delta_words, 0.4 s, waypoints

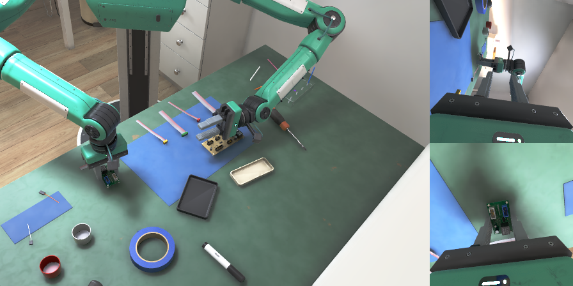R -175 926 676, 1 100 0, -82 0 -57, 39. L 80 826 776, -82 -1 -58, 0 -100 1, 36. Camera 947, 11 74 66, 99 -14 0

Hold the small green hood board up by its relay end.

R right 33 up 52 away 8 cw 19 close 10 L up 4 cw 1
